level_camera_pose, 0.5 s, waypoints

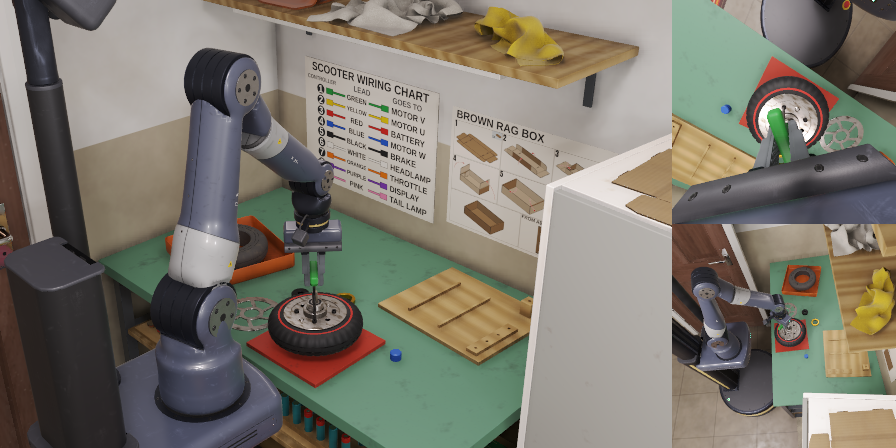R -53 873 1471, 0 100 0, -100 0 -5, 15. Base. Camera 1060, 0 45 89, 100 1 0
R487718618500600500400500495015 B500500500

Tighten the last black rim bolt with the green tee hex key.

R486718617500600501465501406000
